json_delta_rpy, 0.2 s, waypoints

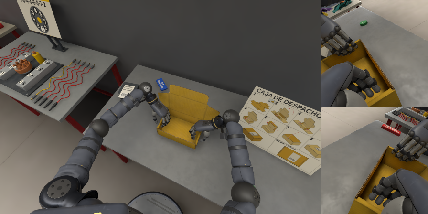R 552 -82 878, -29 3 -96, -11 99 6, 27, tips 15 25 124, 21 68 126, 4 67 125, -13 68 121, -28 70 109. L 550 149 880, -28 -3 -96, 10 99 -6, 27, tips 15 -26 124, 21 -68 125, 4 -68 125, -12 -69 121, -28 -71 109. Base. Camera 196 -112 1702, 46 31 -83, 45 -89 -8

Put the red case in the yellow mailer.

{"right": {"position": {"x": -3.5, "y": -7.6, "z": 30.3}, "rotation": {"roll": -1.2, "pitch": -8.0, "yaw": -1.9}, "thumb": {"thumb_x": 0.1, "thumb_y": 0.0, "thumb_z": 0.0}, "index": {"index_x": 0.0, "index_y": 0.1, "index_z": 0.0}, "middle": {"middle_x": 0.0, "middle_y": 0.1, "middle_z": 0.0}, "ring": {"ring_x": 0.1, "ring_y": -0.6, "ring_z": 0.0}, "little": {"little_x": 0.1, "little_y": -0.3, "little_z": 0.0}}, "left": {"position": {"x": -1.8, "y": 12.1, "z": 26.3}, "rotation": {"roll": 1.3, "pitch": -7.5, "yaw": -0.1}, "grip": 0.62, "thumb": {"thumb_x": 0.0, "thumb_y": 20.0, "thumb_z": 0.0}, "index": {"index_x": 0.0, "index_y": -19.0, "index_z": 0.0}, "middle": {"middle_x": 0.0, "middle_y": -16.0, "middle_z": 0.0}, "ring": {"ring_x": 0.0, "ring_y": -17.0, "ring_z": 0.0}, "little": {"little_x": 0.0, "little_y": -19.0, "little_z": 0.0}}, "base": {"forward": 0.1, "left": 0.0, "turn_left": 0.0}}
